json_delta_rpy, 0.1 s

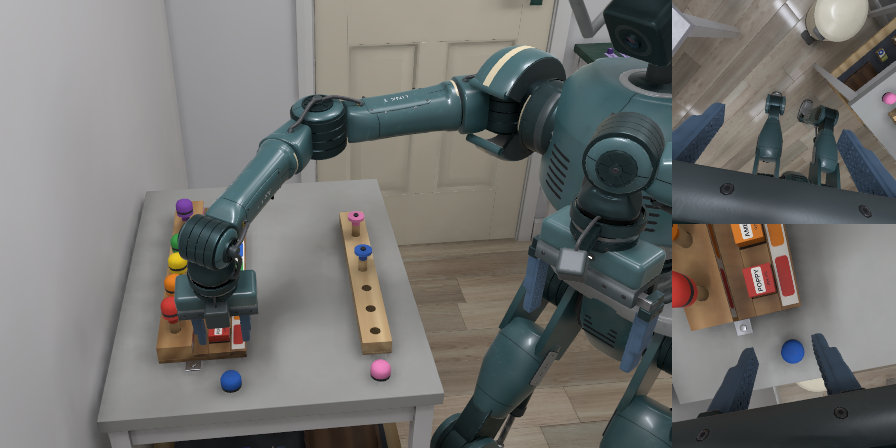R 570 -299 89, -14 -19 -97, -84 55 1, 53. L 389 151 308, 0 0 -100, 0 -100 0, 110. Base. Camera 953 425 819, -53 -64 -55, -77 64 0

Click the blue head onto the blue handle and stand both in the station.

{"right": {"position": {"x": 1.3, "y": 3.0, "z": -8.8}}}
